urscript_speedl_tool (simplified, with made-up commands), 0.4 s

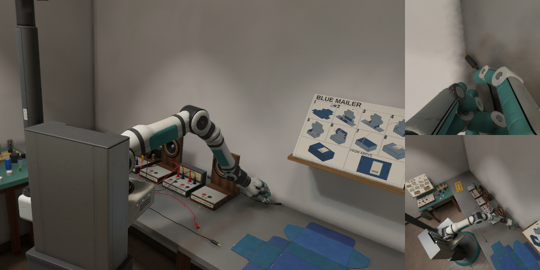R 399 740 1392, 80 57 18, -58 67 47, 27, tips 0 24 110, 15 -5 147, -16 -19 81, -10 13 147, -16 -5 147. Base. Camera 787, 3 30 95, 100 -9 0

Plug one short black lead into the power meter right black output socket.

speedl(in_tool([0.000, -0.011, 0.102, -0.01, -0.04, -0.02]), a=5)
rq_move(210)
set_thumb([0.000, 0.000, 0.000])
set_index([0.000, 0.000, 0.000])
set_middle([0.000, 0.000, 0.000])
set_ring([0.000, 0.000, 0.000])
set_little([0.000, 0.000, 0.000])
set_base([0.000, 0.000, 0.000])
